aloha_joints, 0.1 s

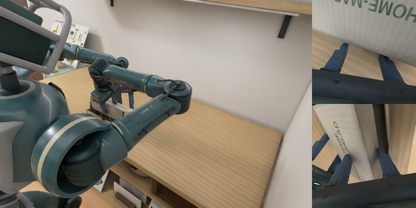R joints 99 13 -87 113 -100 86 8, 385 51 112, 32 14 -93, -94 -2 -33, 50. L joints 102 24 -112 76 -51 72 45, 501 64 47, -22 -34 -91, -11 94 -33, 60. Torso joints 271. Base. Camera -145 -535 597, 72 47 -51, 59 -81 8
[1.783, 0.425, -1.949, 1.327, -0.883, 1.255, 0.789, 0.55, 1.734, 0.222, -1.518, 1.968, -1.743, 1.505, 0.143, 0.45, 0.271, 0.000, 0.000, 0.000]

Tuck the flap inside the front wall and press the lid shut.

[1.783, 0.425, -1.949, 1.326, -0.881, 1.256, 0.790, 0.55, 1.716, 0.221, -1.539, 1.983, -1.771, 1.493, 0.162, 0.45, 0.271, 0.000, 0.000, 0.000]
